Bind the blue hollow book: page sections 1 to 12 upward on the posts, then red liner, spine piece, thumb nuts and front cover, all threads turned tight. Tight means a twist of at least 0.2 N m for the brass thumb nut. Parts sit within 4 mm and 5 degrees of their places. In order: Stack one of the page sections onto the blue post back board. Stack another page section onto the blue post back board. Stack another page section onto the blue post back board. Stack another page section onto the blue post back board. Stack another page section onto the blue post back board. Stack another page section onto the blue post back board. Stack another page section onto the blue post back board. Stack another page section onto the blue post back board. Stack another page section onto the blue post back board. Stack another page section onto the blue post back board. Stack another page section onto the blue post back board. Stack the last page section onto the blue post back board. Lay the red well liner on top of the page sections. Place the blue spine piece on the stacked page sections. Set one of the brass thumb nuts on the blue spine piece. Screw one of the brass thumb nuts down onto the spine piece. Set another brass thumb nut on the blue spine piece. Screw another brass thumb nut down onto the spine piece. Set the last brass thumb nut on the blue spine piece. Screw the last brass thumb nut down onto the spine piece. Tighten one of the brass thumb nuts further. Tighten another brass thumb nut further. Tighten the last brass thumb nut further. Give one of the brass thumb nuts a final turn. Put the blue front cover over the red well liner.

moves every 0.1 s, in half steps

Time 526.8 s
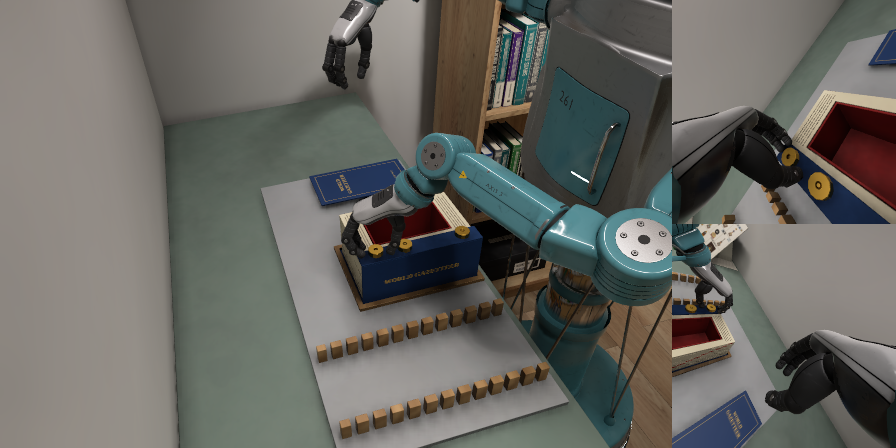C539 R507611497500600500424500435035t515522624i524572626m506572625e553581578 L515656422500600501600500503035t515478624i523429625m506428625e588614368

L498498499498394499500
L500500500500398500500e457512579
L502502501498418499500
L502500501498442499500t500497500i500502500m500503500
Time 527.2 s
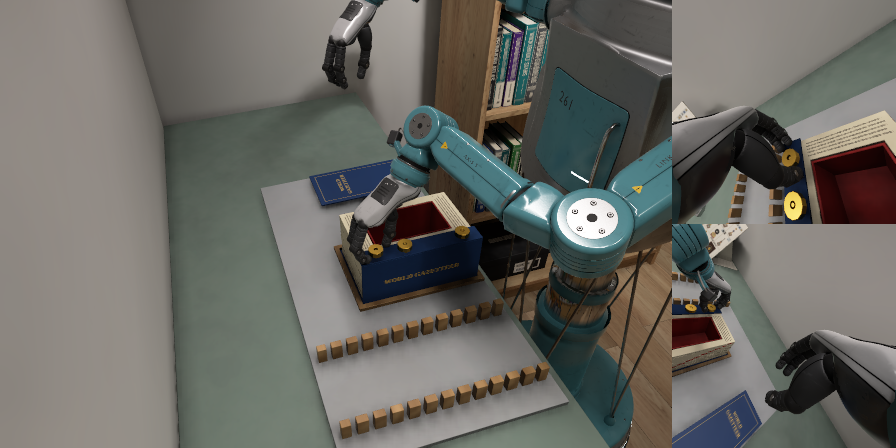C539 R507611497500600500424500435035t515522624i524572626m506572625e553581578 L514656422499600501575500566035t515478624i523429625m506428625e580616382

L502502501499468498500t500491500i500507500m500508500
L500502500498486499500t500488500i500511500m500512500
L500500500498498499500t500489500i500511500m500510500
Lt500496499i500501500m500501499
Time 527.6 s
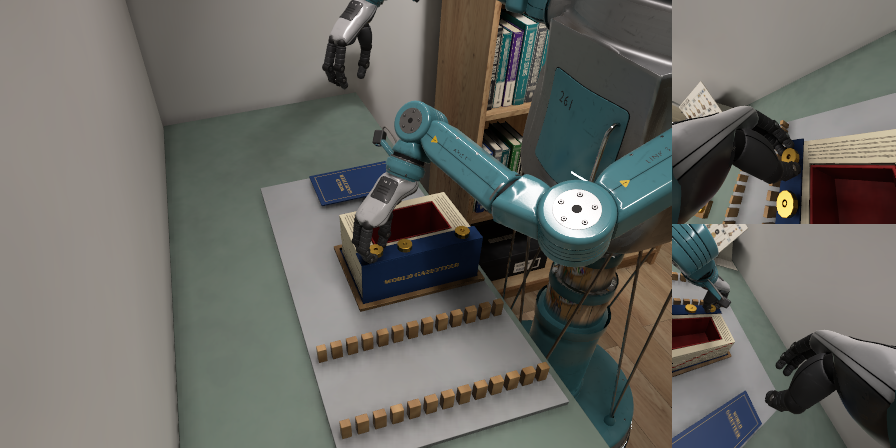C539 R507611497500600500424500435035t515522624i524572626m506572625e553581578 L514656422500600500564500577020t515471625i524436625m506437626e578617387

L500500500500504500500t501488496i499502499m500503497
L500502500500508500500t502482493i499504497m500506495
L501500498500526500500t501487495i499504498m500506497
L499500498500548500500t501486495i499505498
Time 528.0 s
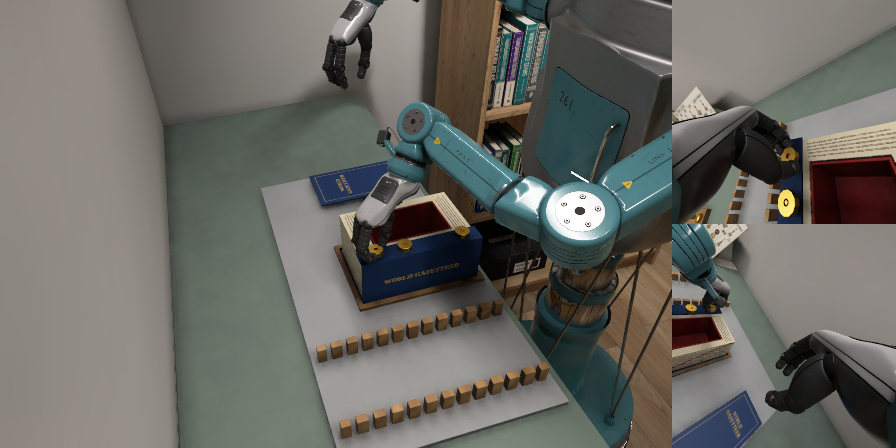C539 R507611497500600500424500435035t515522624i524572626m506572625e553581578 L515656422500600500571500571018t516469624i524436625m506436624e579617384

L499498498500572500500t501485495i499506498m500507497e528486435
L498498499500592500500t501482494i499507498m500508497
L498498499502600499500
L498498499502600501500t500481494i499508498m500509497
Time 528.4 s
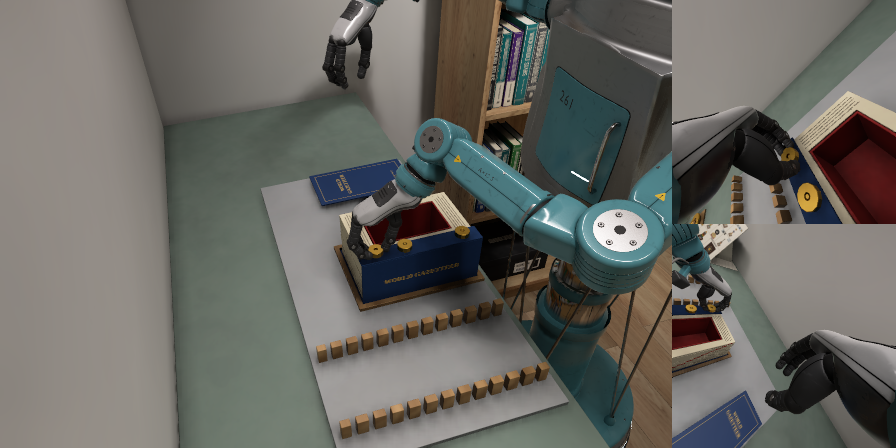C539 R507611497500600500424500435035t515522624i524572626m506572625e553581578 L515656422501600500598499518017t516469624i524437624m506437624e586614371

L498498499502596501500
L498498499502590501500e517476465
L498498499502584501500
L498498501502580501500
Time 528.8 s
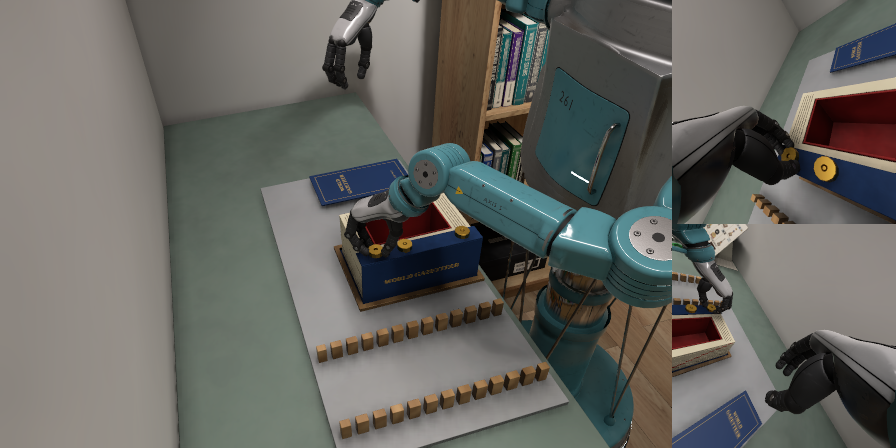C539 R507611497500600500424500435035t515522624i524572626m506572625e553581578 L515656422501600499588499453017t516469624i524437625m506437625e590610363

L498498501502578501500
L498498501502576501500
L498498501502578501500
L498498501500580500500
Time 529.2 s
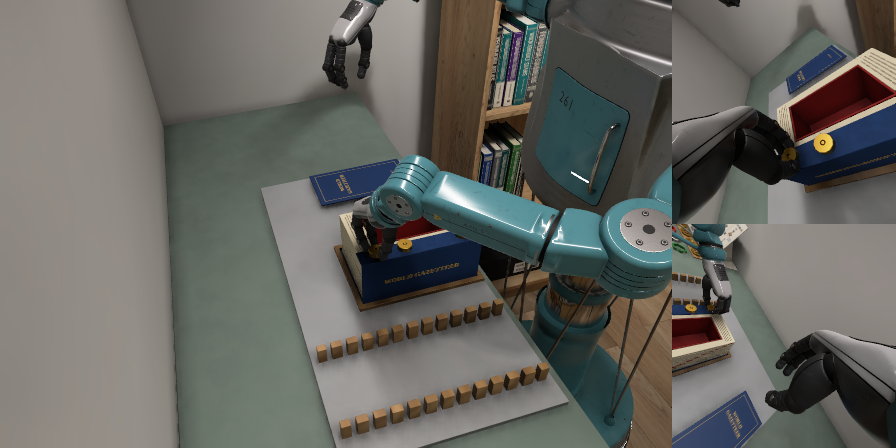C539 R507611497500600500424500435035t515522624i524572626m506572625e553581578 L515656422501600500556499417017t516469624i524437625m506437625e587609367

L498498501500582500500
L499498502500580500500
L499498502500572500500
L499498502500560500500
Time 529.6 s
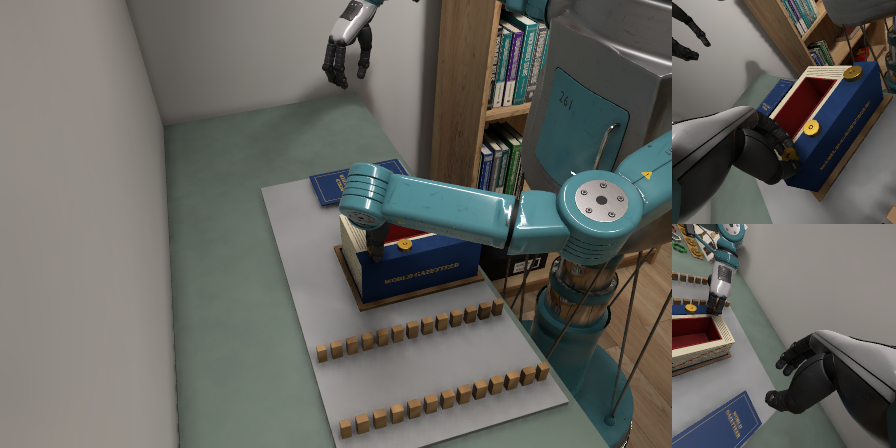C539 R507611497500600500424500435035t515522624i524572626m506572625e553581578 L514656422500600500495500400017t516469624i524437625m506437625e577607380

L499498502500536500500
hold
hold
L499498502
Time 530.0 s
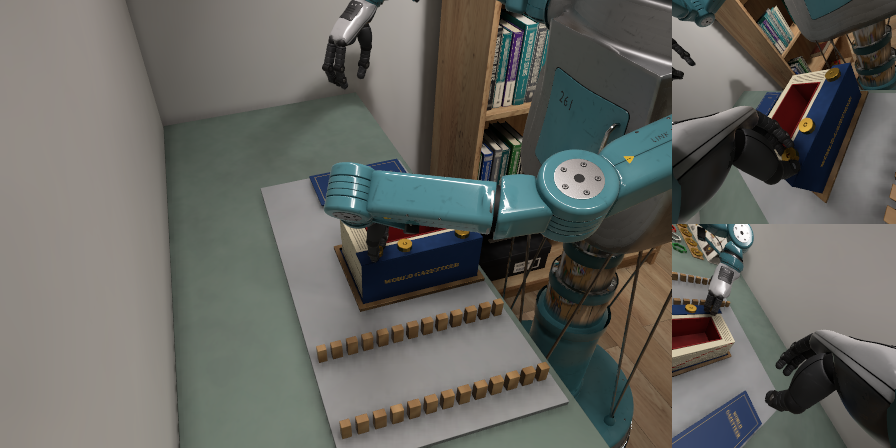C539 R507611497500600500424500435035t515522624i524572626m506572625e553581578 L514656422500600500479500402017t516469624i524437625m506437625e574605386

Lt498488496i499505498m500505498
Lt498487496m500506498
Lt499493498i499503499m500503499
L499498502500498500500t500499500i500501500m500501500
L499498502500488500500t500501500i500499500m500499500
L500500500500474500500t500501500i500499500m500498500
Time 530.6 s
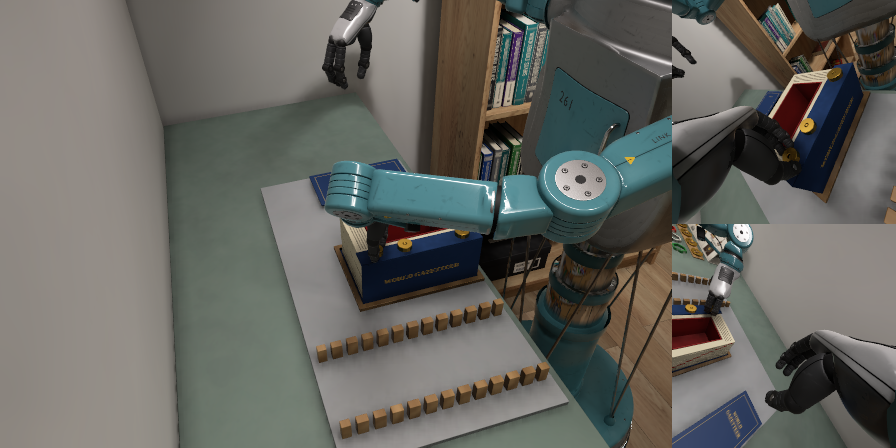C539 R507611497500600500424500435035t515522624i524572626m506572625e553581578 L514656422500600500483500401020t517471624i524436625m507436625e575605385

L500500500500454500500t500501500i500498500m500497500e533514441
L500500500500432500500t500501500i500497500m500497500
L502502499500420500500t499506499i500494500m500494500
L502500499502416501500t499507499
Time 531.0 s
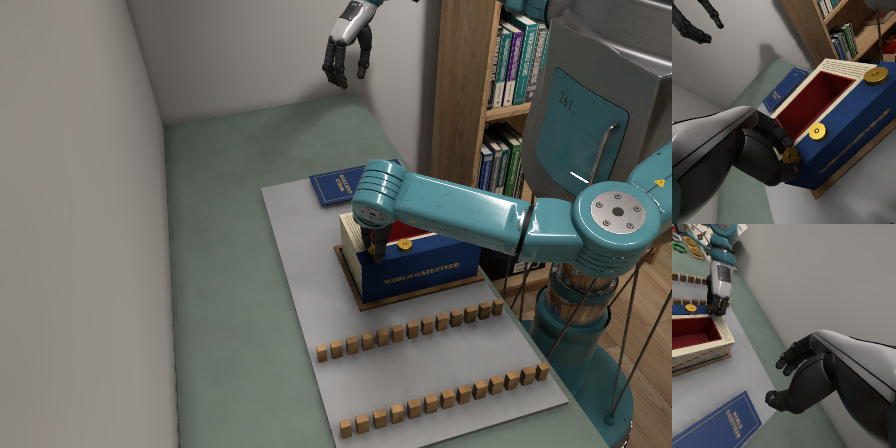C539 R507611497500600500424500435035t515522624i524572626m506572625e553581578 L514656422500600499528499404027t516474624i524432625m507432625e583609371

L502500501502416501500t499505500m500496500
L499500502502420501500
L500500500502422501500
L500500500502420501500t500499500
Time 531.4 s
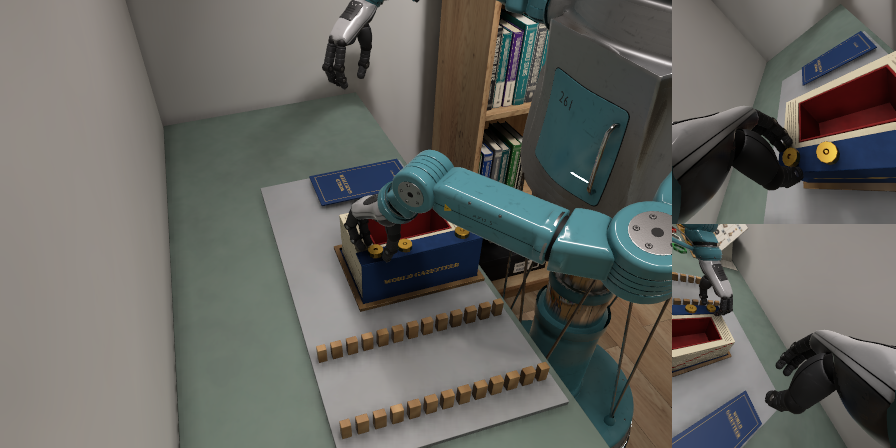C539 R507611497500600500424500435035t515522624i524572626m506572625e553581578 L514656422500600499577500436035t515479624i524429625m507429625e590609363

L500500500500416500500e499500502
L500500500501412498500
L498498501500408500500
L499500502500400500500
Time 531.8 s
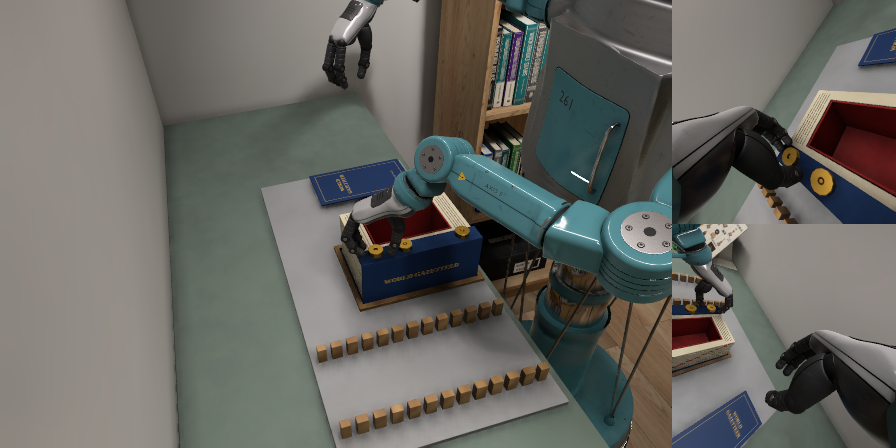C539 R507611497500600500424500435035t515522624i524572626m506572625e553581578 L514656422501600500600499494035t515478624i524429625m507428625e588611366

L500500500500396500500
L498500499500394500500e456514576
L500502500498406499500
L502500501496428499500
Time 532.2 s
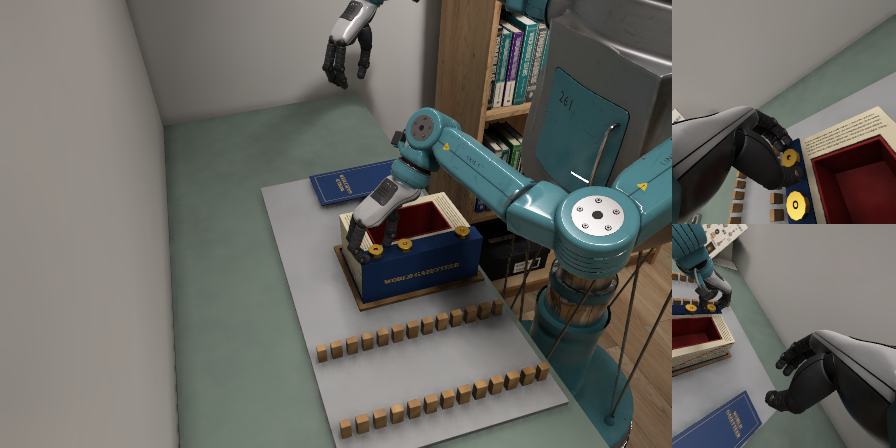C539 R507611497500600500424500435035t515522624i524572626m506572625e553581578 L514656422500600501578500562035t515478624i524429625m507428625e580614380

L502502501498454499500t500495500i500504500m500505500
L500502500498478499500t500489500i500510500m500511500
Lt500489500i500510500m500512500
L500500500500502500500t500498500i500502501m500501500
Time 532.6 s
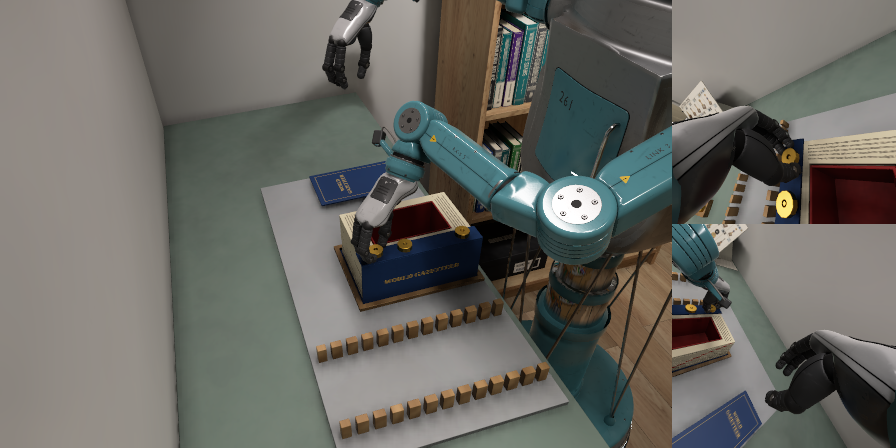C539 R507611497500600500424500435035t515522624i524572626m506572625e553581578 L514656422500600500563500577020t515472625i524437625m507437626e578615386

Lt500495498i499498499m500500498
L500500500501504498500t501487496i499502499m499504497
L501500498501516498500t502481493i499507497m499508496
L499500498500536500500t502483494i499507498
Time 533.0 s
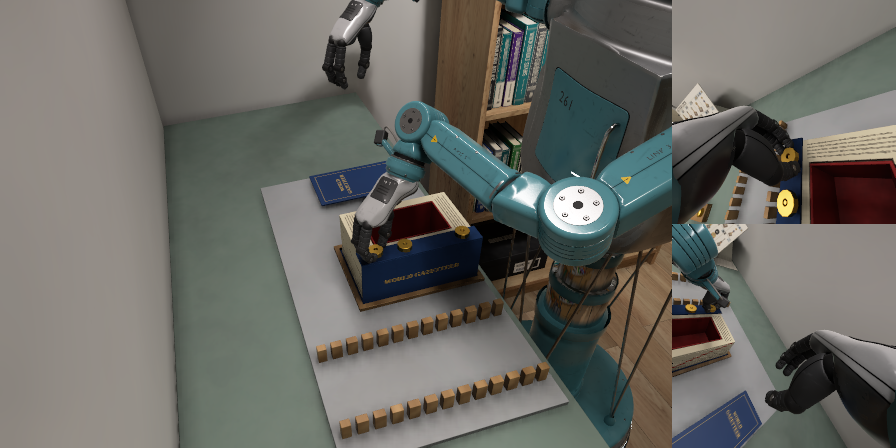C539 R507611497500600500424500435035t515522624i524572626m506572625e553581578 L514656423500600500566499575019t515470624i524436625m506436624e578615385

L499500498499562502500t501482494i499508498m500509497e523488444
L499498498500584500500
L498498499500596500500i499508498
L498500499502602501500
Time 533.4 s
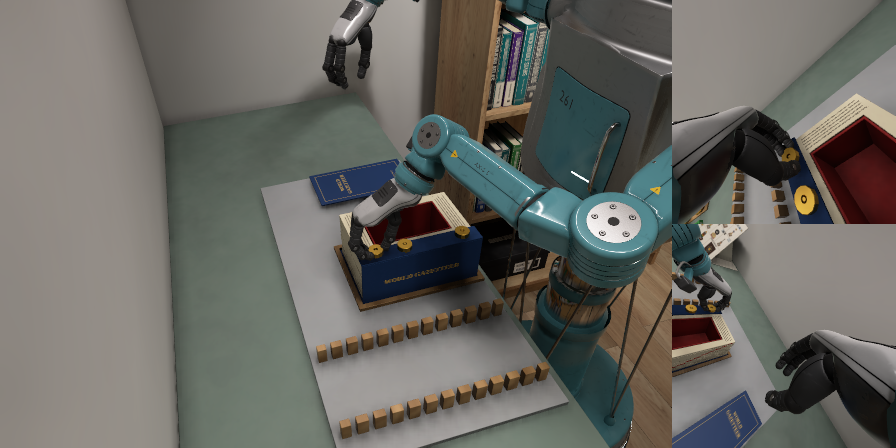C539 R507611497500600500424500435035t515522624i524572626m506572625e553581578 L515656422500600499596500527017t516470624i524437625m506438624e584613372

L498498499502600501500e534478443
L498498499502592501500
L498498499502586501500
L498498499502582501500
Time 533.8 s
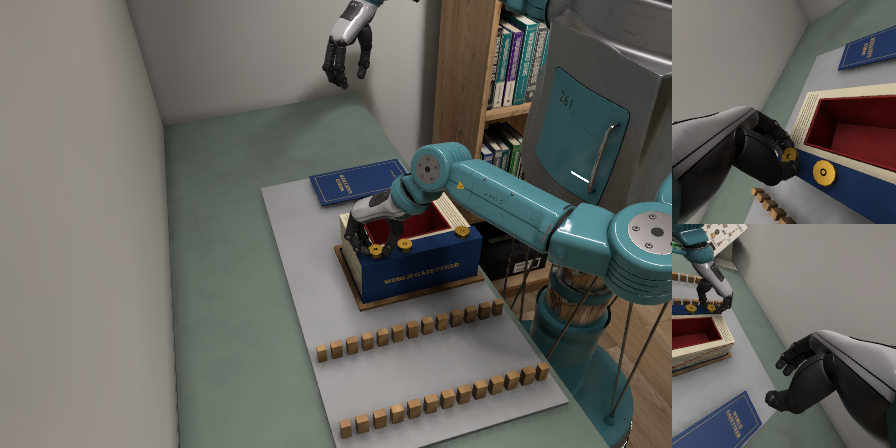C539 R507611497500600500424500435035t515522624i524572626m506572625e553581578 L515656422501600500592499460017t516470624i524437625m506438624e590609363

L498498499502578501500
L498498501502576501500
L498498501500578500500
L498498501500580500500
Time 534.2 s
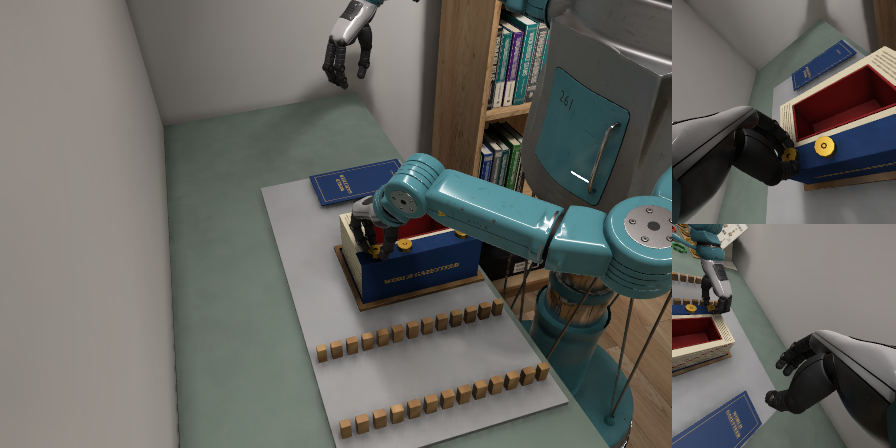C539 R507611497500600500424500435035t515522624i524572626m506572625e553581578 L515656422501600499556499417017t517470624i524437625m506438624e587608365

L498498501502582501500t499482494
L499498502502582501500
L499498502500578500500
L499498502500568500500
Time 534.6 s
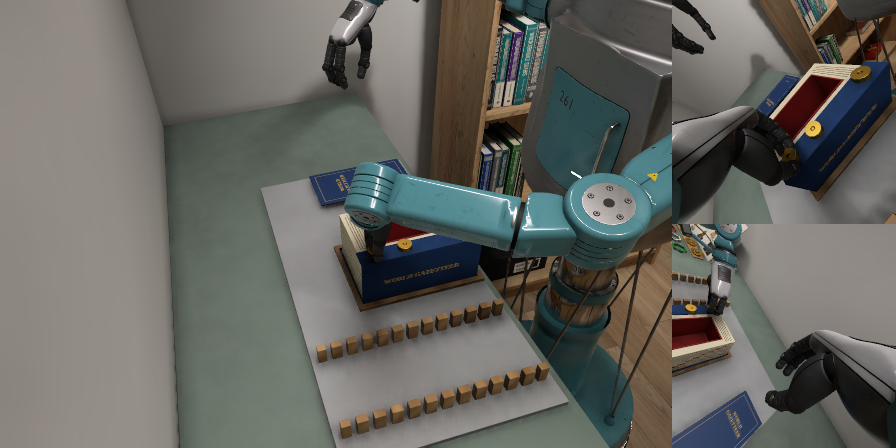C539 R507611497500600500424500435035t515522624i524572626m506572625e553581578 L514656422500600500508500400017t516469624i524437625m506438624e579607378

L499498502500548500500
L499498502500524500500
hold
hold
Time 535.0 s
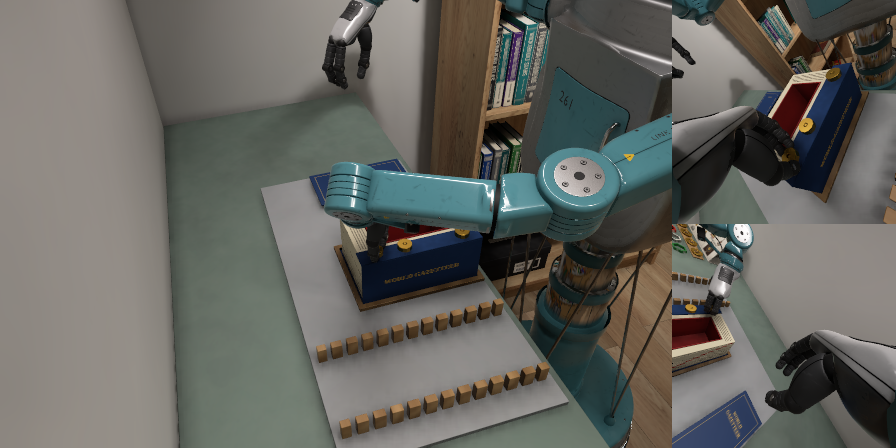C539 R507611497500600500424500435035t515522624i524572626m506572625e553581578 L514656422500600500480500402017t516469624i524437625m506438624e574604386

hold
Lt498482494i498509497m500507497
hold
L499498502
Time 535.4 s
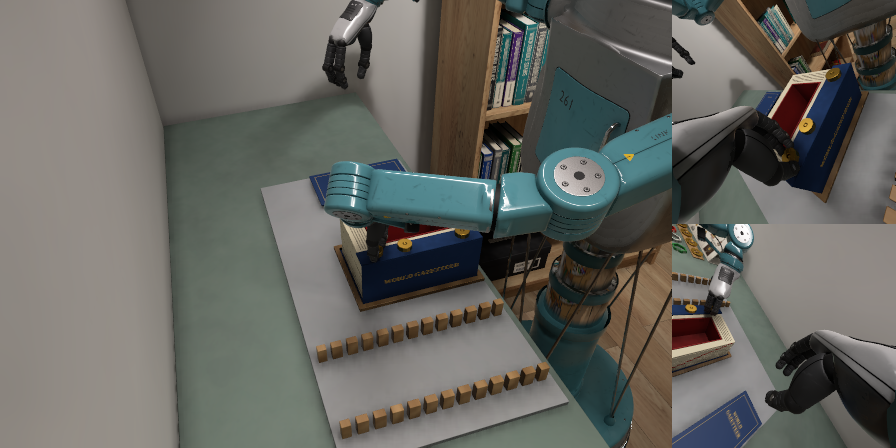C539 R507611497500600500424500435035t515522624i524572626m506572625e553581578 L514656422500600500480500402017t515469623i523437625m506438624e574604386

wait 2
Lt500491498i499504499m500504499
L499498502500496500500t501500500i500501500m500501500
L499498502500480500500t500501500i500499500m500499500
L499498502500462500500t500501500i500498500m500498500e524510449
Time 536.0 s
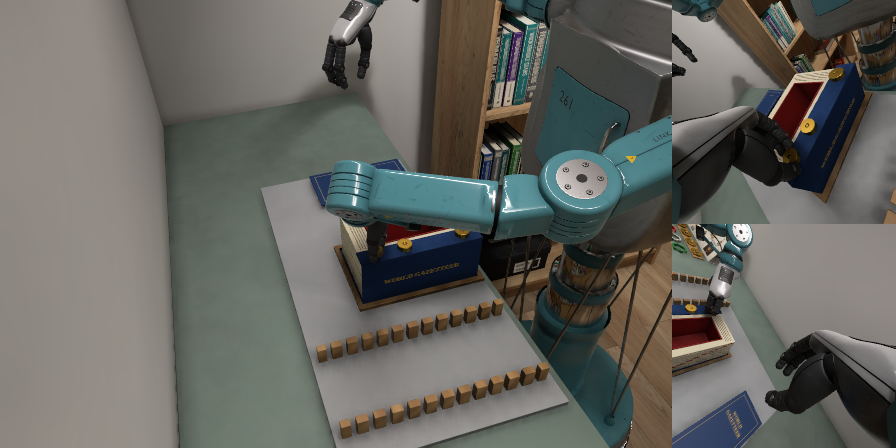C539 R507611497500600500424500435035t515522624i524572626m506572625e553581578 L514656422500600499486499401020t515472624i523436625m507437625e575605384

L500500500500442500500t500501500i500497500m500497500
L500500500500424500500t500501499i500497500m500497500
L502500501502416501500t501505500i500495500m500493500
L502500501502414501500t501506500i500495500
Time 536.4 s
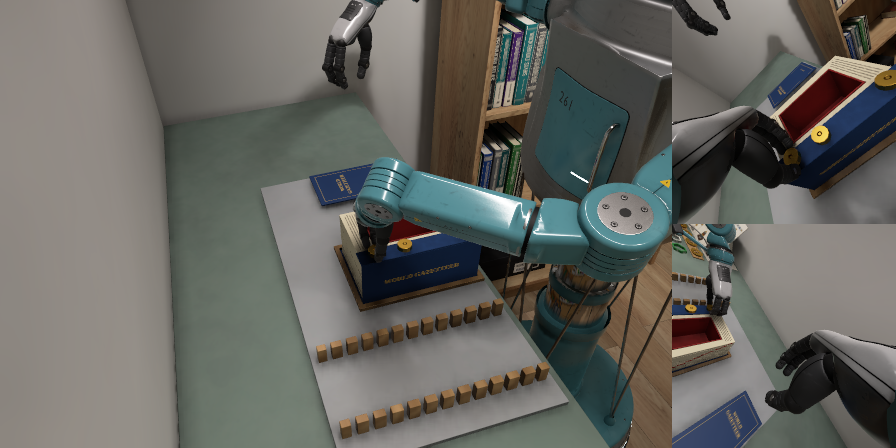C539 R507611497500600500424500435035t515522624i524572626m506572625e553581578 L514656422500600499536499407027t515474624i523432625m507433625e584608369

L501500498502418501500t500504500e533488454
L500500500502420501500
L502500501500420500500
L501500502500418500500m500499500
